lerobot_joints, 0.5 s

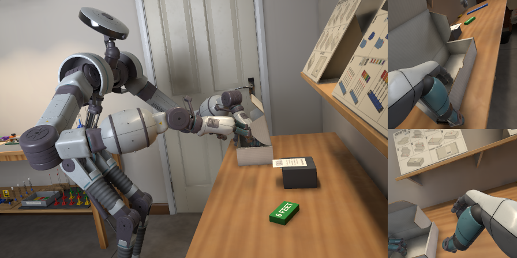R joints 41 67 -21 113 59 -32 69, 732 -328 175, 31 71 -63, 94 -33 9, 81, tips 21 7 153, 30 109 154, 6 109 154. L joints 61 22 -36 99 44 -80 0, 732 19 27, -8 -2 -100, -73 68 5, 100, tips 22 2 153, 30 -118 155, 6 -120 154. Torso joints 449. Base. Camera 872 -1488 495, -24 94 -23, 97 22 -13
{"right_j1.pos": 41.0, "right_j2.pos": 67.2, "right_j3.pos": -20.9, "right_j4.pos": 113.1, "right_j5.pos": 59.1, "right_j6.pos": -31.6, "right_j7.pos": 69.4, "right_grip.pos": 68, "right_thumb_x.pos": 20.8, "right_thumb_y.pos": 7.4, "right_thumb_z.pos": 152.8, "right_index_x.pos": 30.0, "right_index_y.pos": 109.1, "right_index_z.pos": 154.4, "right_middle_x.pos": 5.7, "right_middle_y.pos": 109.3, "right_middle_z.pos": 154.2, "left_j1.pos": 61.3, "left_j2.pos": 21.8, "left_j3.pos": -35.8, "left_j4.pos": 99.4, "left_j5.pos": 44.0, "left_j6.pos": -80.1, "left_j7.pos": -0.1, "left_grip.pos": 84, "left_thumb_x.pos": 21.6, "left_thumb_y.pos": 1.8, "left_thumb_z.pos": 153.5, "left_index_x.pos": 30.1, "left_index_y.pos": -117.6, "left_index_z.pos": 154.5, "left_middle_x.pos": 6.0, "left_middle_y.pos": -119.9, "left_middle_z.pos": 154.4, "t1.pos": 448.8, "forward.pos": 0.0, "left.pos": 0.0, "turn_left.pos": 0.0}

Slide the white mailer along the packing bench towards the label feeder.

{"right_j1.pos": 42.3, "right_j2.pos": 68.9, "right_j3.pos": -18.1, "right_j4.pos": 114.9, "right_j5.pos": 46.6, "right_j6.pos": -53.9, "right_j7.pos": 85.8, "right_grip.pos": 69, "right_thumb_x.pos": 20.9, "right_thumb_y.pos": 7.0, "right_thumb_z.pos": 152.8, "right_index_x.pos": 29.9, "right_index_y.pos": 109.3, "right_index_z.pos": 154.4, "right_middle_x.pos": 5.8, "right_middle_y.pos": 109.5, "right_middle_z.pos": 154.2, "left_j1.pos": 66.7, "left_j2.pos": 16.3, "left_j3.pos": -38.3, "left_j4.pos": 90.4, "left_j5.pos": 44.7, "left_j6.pos": -80.1, "left_j7.pos": -3.3, "left_grip.pos": 83, "left_thumb_x.pos": 21.4, "left_thumb_y.pos": -1.1, "left_thumb_z.pos": 153.3, "left_index_x.pos": 30.1, "left_index_y.pos": -115.6, "left_index_z.pos": 154.5, "left_middle_x.pos": 6.0, "left_middle_y.pos": -122.7, "left_middle_z.pos": 154.4, "t1.pos": 448.4, "forward.pos": 0.1, "left.pos": 0.0, "turn_left.pos": 0.0}
